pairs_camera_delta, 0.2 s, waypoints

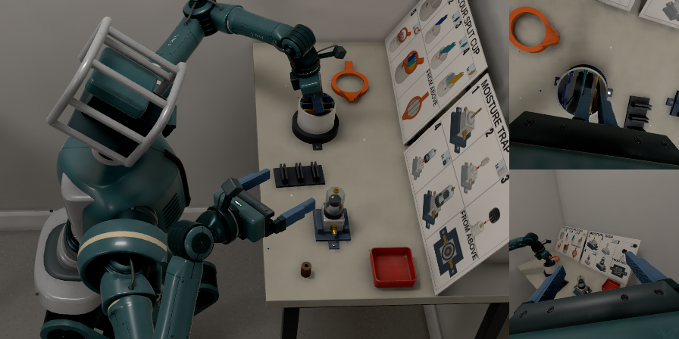R 55 37 1381, 77 -38 51, 64 43 -64, 110. L 158 -160 1918, 28 63 72, 4 74 -67, 14. Base. Camera 2274, 1 -67 -75

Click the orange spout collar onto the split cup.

L: position x=+1 y=-12 z=-12 | base forward=+0 left=+0 turn_left=+0.0
